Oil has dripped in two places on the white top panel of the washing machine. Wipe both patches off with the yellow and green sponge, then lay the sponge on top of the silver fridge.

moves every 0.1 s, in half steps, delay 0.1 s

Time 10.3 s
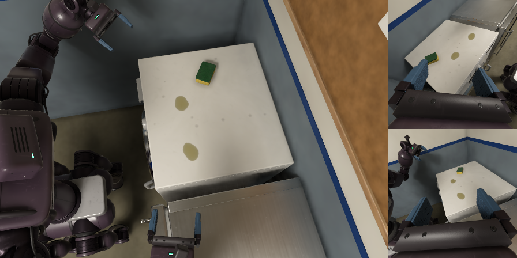C568 R489673261506522597600502494094e454734179 L438686405574544450434537435094e343727428

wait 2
L502502500502502500500
L506504499504502499500
L511506498507504497500
L512508498509508495500
L516508499511510494500e520504503
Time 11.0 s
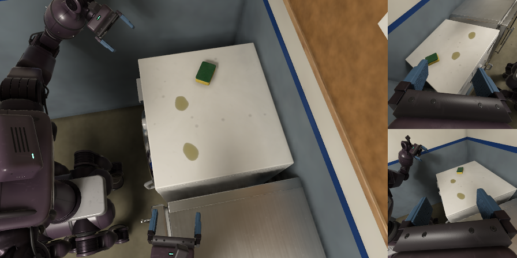C568 R488673261506522597600502494094e454734179 L439687405574545449433541438094e344727429

L521512495513510494500e526506502
L525514494517512493500e526504504
L527516494520514491500e528502505
L532518493522516491500e532502505
L536520492524520490500e535500506
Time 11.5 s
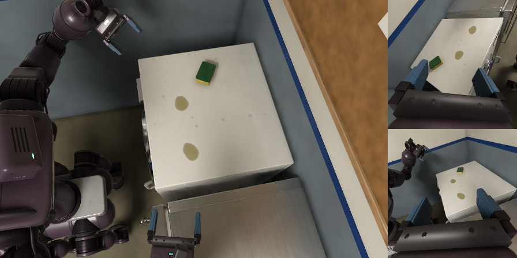C568 R488673261506522597600502494094e455734179 L446690404571548448430553453094e350728430

L538520490526522488500e537500506
L540524489529522487500e540500505
L543526485531526487500e544500505
L543526483535528488500e548500504
L547526484537530486500
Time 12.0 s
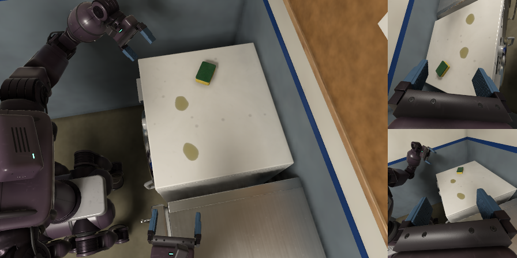C568 R488673261506522597600502494094e455734179 L457696400564554446430570486094e361728431

L548528480537532484500
L548530480539534484500e550494504
L548530478541536483500e555494501
L550530478543538483500e555490501
L548530478543540483500e553484501
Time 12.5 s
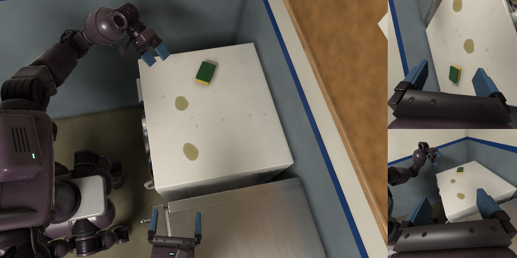C568 R489673261506522597600502494094e455734179 L470704395556565448444576534094e374727432

L548532478545544483500e553482501
L548534478547546484500e553480501
L546532479547546486500e553480501
L544530481547548486500
L543530485549550486500
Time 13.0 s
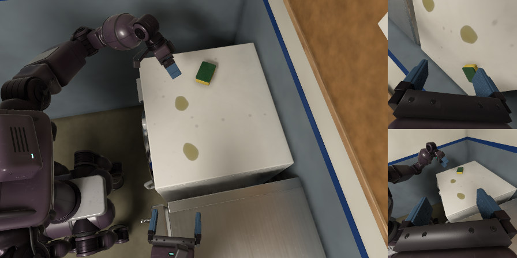C568 R489673261506522597600502494094e454734179 L483713389546578457479557580094e389722433

L540530489549550486500
L538528492550552490500
L535526496550552492500
L535524498550552492500e543464499
L534524504550554494500e539462498
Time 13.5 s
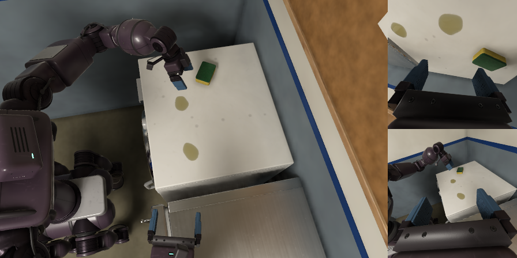C568 R489673261506522597600502494094e454734179 L493721386538589475528515595094e402714432

L531520509549554498500e537462496
L528516513547552500500e535464496
L528514517546550502500e533464495
L527512521546548504500e531462495
L523506522546546506500e527462494
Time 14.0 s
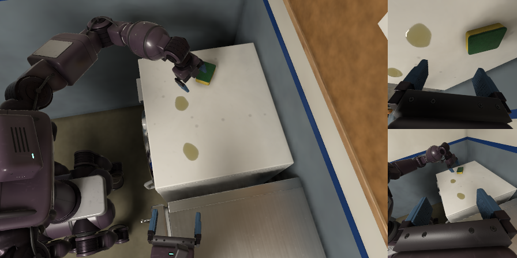C568 R489673261506522597600502494094e454734179 L502726390532595499570477568094e412705431

L520504526543546507500e525464496
L519502530543544511500e523464496
L517500531540540513500e521466495
L515494533538538513500e517466495
L513494533536534514500e515468494
